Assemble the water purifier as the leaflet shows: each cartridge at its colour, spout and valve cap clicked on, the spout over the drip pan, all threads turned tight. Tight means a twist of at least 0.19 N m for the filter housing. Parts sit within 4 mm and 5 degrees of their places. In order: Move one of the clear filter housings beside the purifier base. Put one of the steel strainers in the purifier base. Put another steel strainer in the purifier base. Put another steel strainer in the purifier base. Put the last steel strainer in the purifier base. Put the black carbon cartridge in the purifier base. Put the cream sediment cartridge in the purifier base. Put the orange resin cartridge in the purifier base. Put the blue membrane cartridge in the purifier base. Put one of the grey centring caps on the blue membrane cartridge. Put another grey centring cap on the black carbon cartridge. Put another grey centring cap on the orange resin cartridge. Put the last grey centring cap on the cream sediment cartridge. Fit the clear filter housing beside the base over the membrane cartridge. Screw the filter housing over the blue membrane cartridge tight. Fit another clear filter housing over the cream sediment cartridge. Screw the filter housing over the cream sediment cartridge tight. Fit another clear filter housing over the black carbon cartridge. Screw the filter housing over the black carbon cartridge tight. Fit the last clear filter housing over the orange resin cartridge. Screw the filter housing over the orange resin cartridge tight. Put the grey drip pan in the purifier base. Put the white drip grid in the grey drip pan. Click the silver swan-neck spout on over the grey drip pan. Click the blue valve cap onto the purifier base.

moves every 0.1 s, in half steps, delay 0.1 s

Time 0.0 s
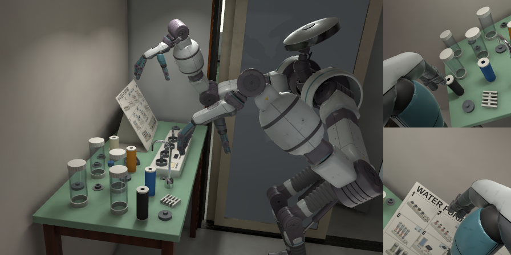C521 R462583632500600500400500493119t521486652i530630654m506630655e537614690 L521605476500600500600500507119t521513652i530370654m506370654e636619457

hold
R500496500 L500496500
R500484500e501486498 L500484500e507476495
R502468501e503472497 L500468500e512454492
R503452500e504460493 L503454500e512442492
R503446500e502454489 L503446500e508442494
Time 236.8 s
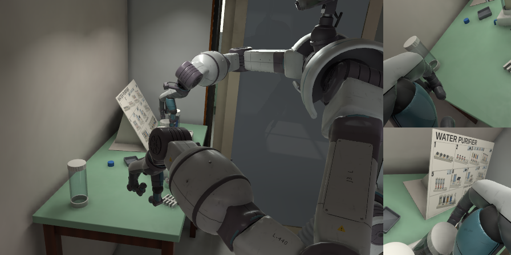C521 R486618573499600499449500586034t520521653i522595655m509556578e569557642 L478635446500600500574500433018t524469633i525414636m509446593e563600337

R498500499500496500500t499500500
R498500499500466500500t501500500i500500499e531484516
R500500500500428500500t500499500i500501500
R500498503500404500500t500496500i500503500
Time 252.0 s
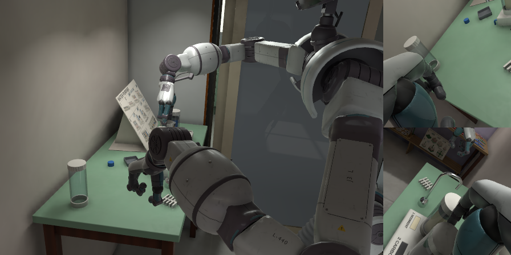C521 R484619573500600499490500401039t521517653i521599654m509554593e581546649 L478635445500600499574500433018t524469633i525414636m509446593e563600337

hold
hold
hold
hold
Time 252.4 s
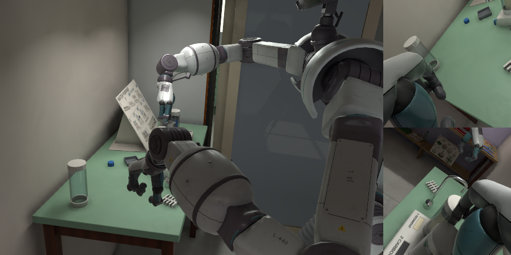C521 R485619573501600500491500400039t521517653i521599654m509554593e580546648 L478634446500600500574500433018t524469633i525414636m509446593e563600337

R500502500500502500500t500503500i500496500
R500500500500506500500t500507500i500495500
R502500501500514500500t500505500i500495500
R502500501500526500500t500499500i500501500e522490509
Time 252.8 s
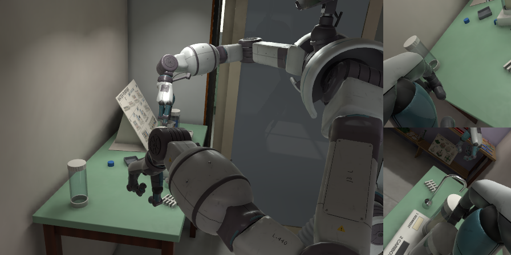C521 R485619573501600500487500401035t521520653i521596655m509554593e581546649 L478635445500600500574500433018t524469633i525414636m509446593e563600337

R502500501500546500500t501509499i502489499m500500498
R502500501500566500500t502520497i503478497m500499496
R503498500499576502500t503530494i504470494
R503498500500572503500m500500496e551482515
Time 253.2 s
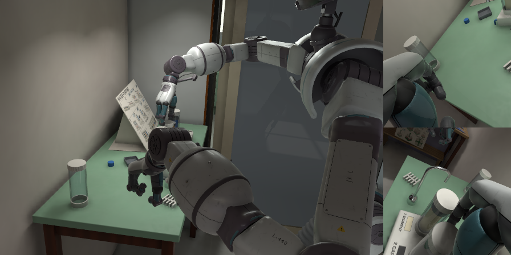C521 R485619573502600499448501415032t520521653i522594655m509554590e590544652 L478635445500600500574500433018t524469633i525414636m509446593e563600337

R503498500500566503500t504530493i504470493m500500496
R503498500500562503500m500500496
R503498500499562502500m500500496
R503498500500564500500m500500496
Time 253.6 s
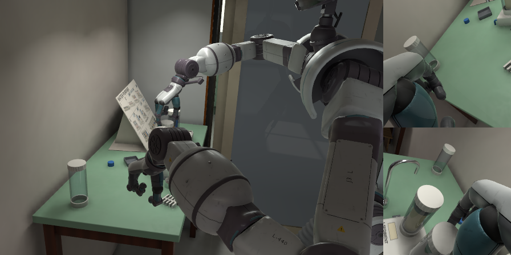C521 R485619573501600499416500446032t521522653i521594655m509554585e597542654 L478635446500600500574500433018t524469633i525414636m509446593e563600337

R503498500502566501500
R501498498502568501500m500500496
R501498498502572501500
R501498498502578501500
